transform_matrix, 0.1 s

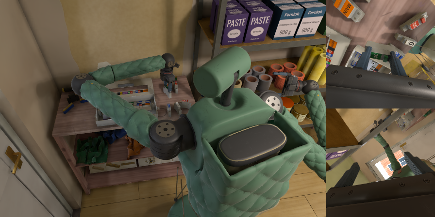R 282 -515 273, 50 86 5, -31 23 -92, 110. L 628 -5 152, 0 -1 -100, -99 -13 0, 44. Base. Camera -461 454 1139, 66 -26 -71, -38 -92 -2
right matrix: 0.810 -0.306 0.501 0.282 -0.447 0.231 0.864 -0.515 -0.380 -0.924 0.050 0.273; gripper: 0.110
left matrix: 0.126 -0.992 0.005 0.628 -0.992 -0.126 -0.006 -0.005 0.006 -0.004 -1.000 0.152; gripper: 0.044
base: 0.000 0.000 0.000

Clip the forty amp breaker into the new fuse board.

right matrix: 0.810 -0.306 0.501 0.281 -0.447 0.231 0.864 -0.516 -0.381 -0.923 0.050 0.272
left matrix: 0.030 -1.000 0.000 0.636 -1.000 -0.030 0.002 0.063 -0.002 0.000 -1.000 0.153; gripper: 0.032
